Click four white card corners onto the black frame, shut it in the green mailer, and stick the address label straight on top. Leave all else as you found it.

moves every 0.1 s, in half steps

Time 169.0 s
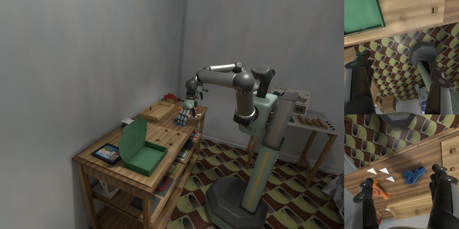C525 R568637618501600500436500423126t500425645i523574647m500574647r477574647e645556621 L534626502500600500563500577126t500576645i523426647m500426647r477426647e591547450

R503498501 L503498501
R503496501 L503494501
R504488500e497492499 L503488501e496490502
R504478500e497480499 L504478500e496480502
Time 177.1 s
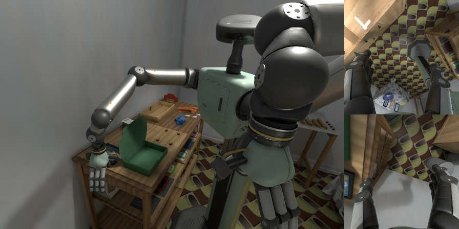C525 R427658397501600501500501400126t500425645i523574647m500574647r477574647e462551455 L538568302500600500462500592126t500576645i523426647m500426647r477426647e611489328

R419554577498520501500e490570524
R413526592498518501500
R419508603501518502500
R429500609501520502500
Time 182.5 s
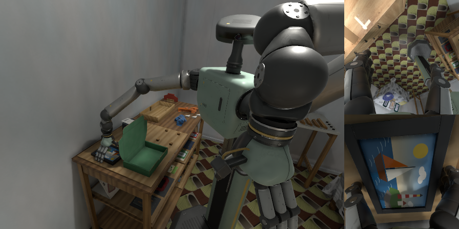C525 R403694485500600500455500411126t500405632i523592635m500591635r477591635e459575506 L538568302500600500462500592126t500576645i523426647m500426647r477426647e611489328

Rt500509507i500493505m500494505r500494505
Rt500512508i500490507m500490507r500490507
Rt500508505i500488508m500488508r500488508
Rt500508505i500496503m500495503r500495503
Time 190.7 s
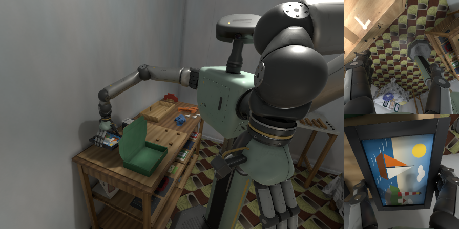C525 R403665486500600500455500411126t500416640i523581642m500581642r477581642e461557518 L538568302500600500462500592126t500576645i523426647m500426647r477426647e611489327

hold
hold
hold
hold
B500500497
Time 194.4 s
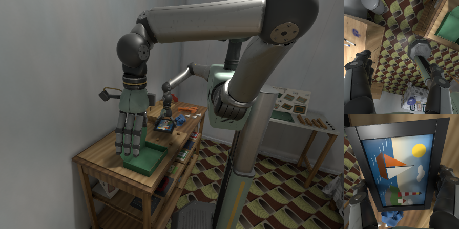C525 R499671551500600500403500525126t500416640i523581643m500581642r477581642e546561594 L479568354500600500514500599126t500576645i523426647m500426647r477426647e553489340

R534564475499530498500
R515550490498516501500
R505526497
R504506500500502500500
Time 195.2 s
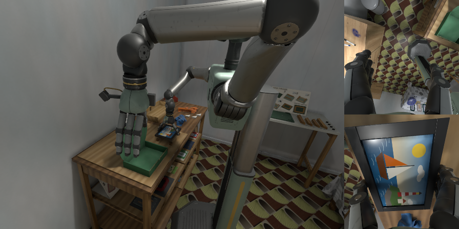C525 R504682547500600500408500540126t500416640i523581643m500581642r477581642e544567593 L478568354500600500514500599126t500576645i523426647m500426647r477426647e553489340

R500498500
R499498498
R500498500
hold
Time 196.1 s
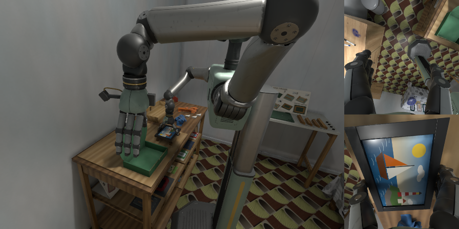C525 R503683547500600500408500540126t500416640i523581643m500581642r477581642e544568593 L478568354500600500514500599126t500576645i523426647m500426647r477426647e553489340

R502518499
R502518499
R502514499
R502510499
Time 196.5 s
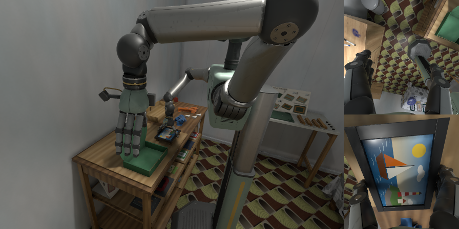C525 R503687547500600500408500540126t500416640i523581643m500581642r477581642e542570592 L478568354500600500514500599126t500576645i523426647m500426647r477426647e553489340

R502510499
R502510499e491502496
R502508499e491502496
R503508501e495500498
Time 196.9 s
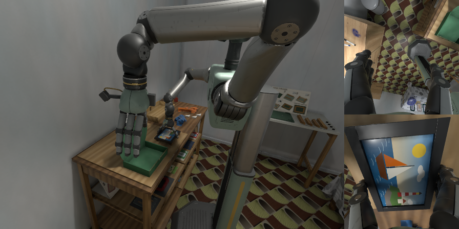C525 R503689547500600500408500540126t500416640i523581642m500581642r477581642e541570591 L479568354500600500514500599126t500576645i523426647m500426647r477426647e553489340

hold
hold
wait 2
R504504503t500511505i500494502m500494503r500494503
R504500503t500499500i500500501m500500501r500500501
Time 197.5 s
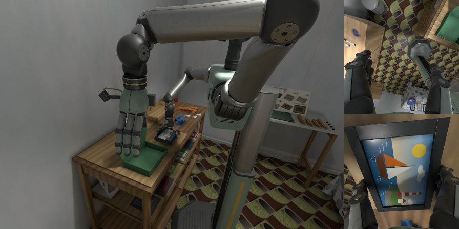C525 R503689547500600500408500540126t500416640i523582642m500581642r477581642e541570591 L478568354500600500514500599126t500576645i523426647m500426647r477426647e553489340

R504494503i500501500m500501500r500501500
R504488503t500499499m500500499r500500499
R503482501i500500499m500500499r500500499
R504476498t500503502i500497501m500499500r500499500
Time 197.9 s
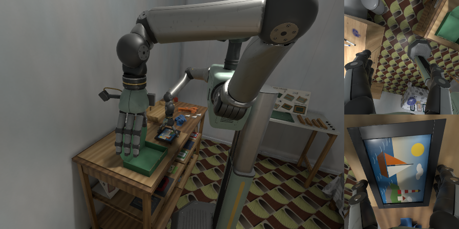C525 R503686547500600500408500540126t500414639i523582642m500582641r477582641e542569592 L478568354500600500514500599126t500576645i523426647m500426647r477426647e553489340

R504472498t500508504i500495502m500498502r500497502
R502466499t500514507i500491504m500494504r500493504
R502456499t500502501i500498501m500500501r500500501
R503444501t500501501i500498501m500498501r500498501
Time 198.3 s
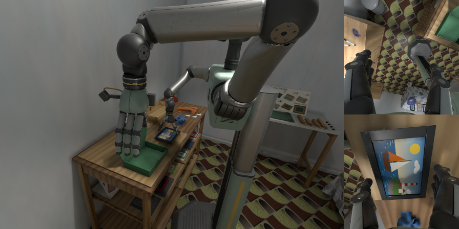C525 R503678547500600500408500540126t500422643i523576645m500579644r477579644e544566593 L478568354500600500514500599126t500576645i523426647m500426647r477426647e553489340

R503432501t500497499i500499502r500501500
R503430501t500504502i500495503m500495502r500497502
R502454499t500499500i500501499m500499500r500500501
Rt500503501i500499500r500499500
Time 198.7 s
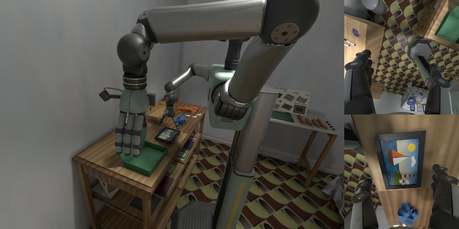C525 R504667547500600500408500540126t500421643i523575646m500577645r477578645e548561595 L479568354500600500514500599126t500576645i523426647m500426647r477426647e553489340

Rt500510504i500496501m500496502r500494502
R500500500t500501501i500501500m500499501r500498501
hold
hold
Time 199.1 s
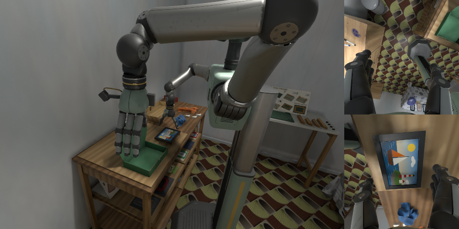C525 R503667547500600500408500540126t500423645i523575646m500576645r477576646e548561595 L478568354500600500514500599126t500576645i523426647m500426647r477426647e553489340

Rt500499499i500501500m500500501r500499500
Rt500501500i500499501m500499501
Ri500498501m500498501r500498501
hold
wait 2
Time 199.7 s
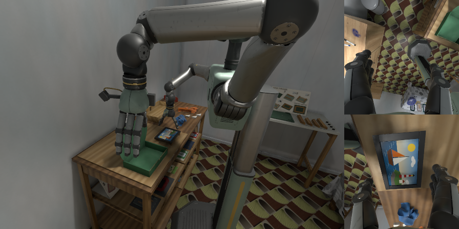C525 R503667547500600500408500540126t500424644i523574647m500574646r477574647e548561595 L478568354500600500514500599126t500576645i523426647m500426647r477426647e553489340

hold
R501484506500484500500t500503500i500498500m500498500r500498500
R497470515500464500500t500506500i500495500m500495500r500495500e509482504
R493470529501444502500t500509500i500492500m500492500r500492500e517480507
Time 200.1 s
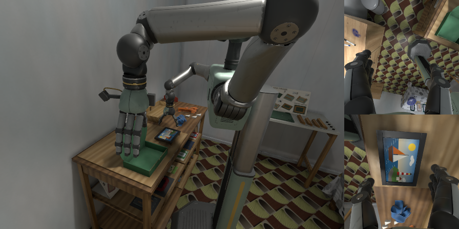C525 R502663550500600500403500523124t500428645i523570647m500570647r477570647e549560596 L478568354500600500514500599126t500576645i523426647m500426647r477426647e553489340

R492476540501430502500t500510500i500490500m500490500r500490500e524486507
R493484547500424500500t500511500i500490500m500489500r500490500e521490505
R488488550500422500500t500509500i500489500m500489500r500489500
R488492550502420499500t500507500i500489500m500489500r500490500
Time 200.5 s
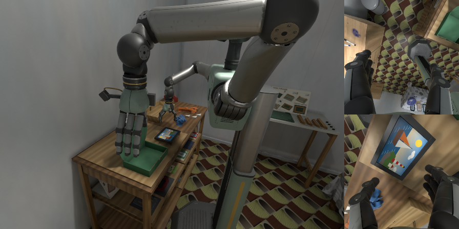C525 R500660560500600500406499467100t500440645i523557647m500557647r477557647e555557597 L478568354500600500514500599126t500576645i523426647m500426647r477426647e553489340

R488494550502420499500t500506500i500489500m500489500r500489500
R489496547500422500500t500506500i500489500m500489500r500489500
R490496549501422502500t500507500i500489500m500489500r500489500
R491498543501440502500t500508500i500489500m500488500r500489500
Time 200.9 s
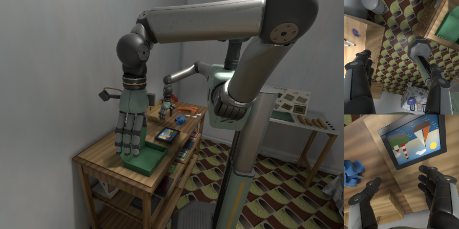C525 R497659570500600499438499421081t500446645i523544647m500544647r477545647e558557598 L478568354500600500514500599126t500576645i523426647m500426647r477426647e553489340

R494498535503460501500t500509500i500489500m500488500r500489500
R496498518502480499500t500510500i500488500m500488500r500489500
Rt500510500i500488500m500488500r500488500
Rt500510500i500495500m500495500r500495500
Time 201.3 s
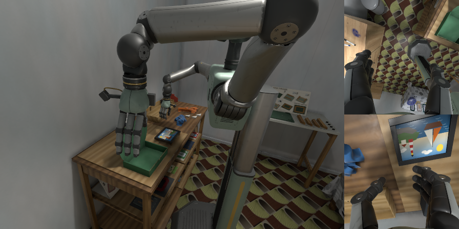C525 R496659574500600500449500414057t500456645i523531647m500531647r477532647e558557598 L478568355500600500514500599126t500576645i523426647m500426647r477426647e553489340

Rt500509500i500495500m500495500r500494500
Rt500510500i500497500
Rt500511500
Rt500503499i500496499m500497499r500496499
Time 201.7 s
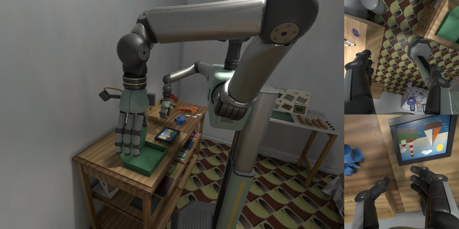C525 R496659574500600500449500414043t500466646i523528647m500528647r477528647e558557598 L478568354500600500514500599126t500576645i523426647m500426647r477426647e553489340

R503500501t500510497i500493498m500494498r500493498
Rt500503500i500499500m500499500r500499500
Rt500504500i500499500m500499500r500499500
R504498498t500501501i500503501m500503501r500503501
